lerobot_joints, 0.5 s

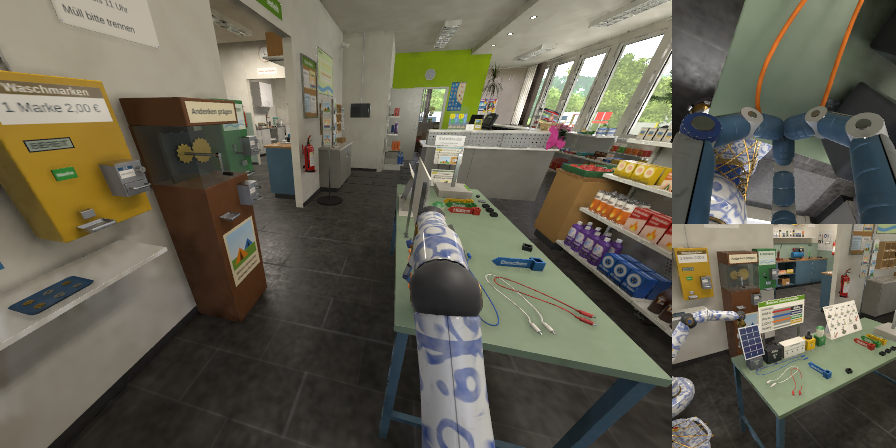R joints -1 34 -23 69 10 76 87, 593 -131 846, 3 -7 -100, -29 -95 6, 0, tips 0 -8 133, 7 4 133, -8 4 133. Torso joints 303. Base. Camera 32 150 1358, 90 -1 -45, -1 -100 0
{"j1.pos": -1.5, "j2.pos": 34.4, "j3.pos": -23.1, "j4.pos": 68.7, "j5.pos": 9.8, "j6.pos": 76.3, "j7.pos": 87.4, "grip.pos": 0, "thumb_x.pos": 0.0, "thumb_y.pos": -8.0, "thumb_z.pos": 133.4, "index_x.pos": 7.0, "index_y.pos": 3.8, "index_z.pos": 133.4, "middle_x.pos": -7.6, "middle_y.pos": 4.0, "middle_z.pos": 133.3, "t1.pos": 303.0, "forward.pos": 0.0, "left.pos": 0.0, "turn_left.pos": 0.0}

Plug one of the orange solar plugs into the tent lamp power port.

{"j1.pos": 1.4, "j2.pos": 29.1, "j3.pos": -15.9, "j4.pos": 67.3, "j5.pos": 2.8, "j6.pos": 79.4, "j7.pos": 49.5, "grip.pos": 0, "thumb_x.pos": 0.0, "thumb_y.pos": -0.2, "thumb_z.pos": 127.8, "index_x.pos": -3.5, "index_y.pos": -2.1, "index_z.pos": 125.2, "middle_x.pos": 3.3, "middle_y.pos": -2.5, "middle_z.pos": 125.0, "t1.pos": 303.0, "forward.pos": 0.1, "left.pos": 0.2, "turn_left.pos": 0.0}
